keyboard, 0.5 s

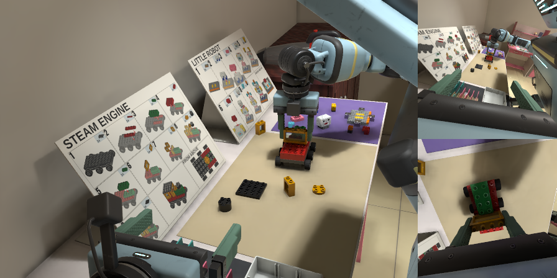R 191 496 918, 1 100 0, 93 0 -36, 63. L -57 312 360, 34 24 91, 94 0 -35, 110. Base. Camera 577, -5 47 88, 100 10 0

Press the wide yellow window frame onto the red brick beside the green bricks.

R> d1 f16 w2 x10
